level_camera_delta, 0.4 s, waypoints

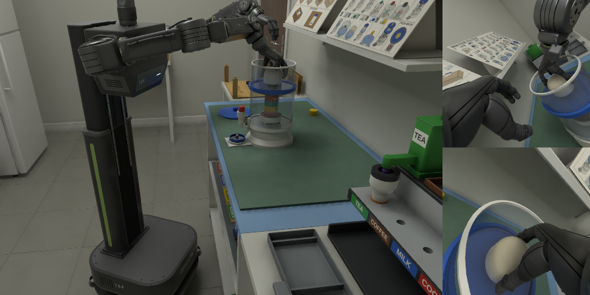R 199 316 1310, 0 100 1, 97 0 -25, 74, tips 13 -3 105, 20 86 105, 5 82 105, -8 34 53, -18 33 48. L 201 209 1481, 22 93 -30, -56 37 74, 48, tips 13 -9 104, 20 -69 105, 5 -70 105, -9 -34 56, -18 -33 50. Base. Camera 603, 0 43 90, 100 1 0

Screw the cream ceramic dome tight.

R500501501500501500497t501500500i500497501m500500500r500500500l500500500 L500500500500500500501t500500500i500500500m500500500r500500501l500500500 B500500500
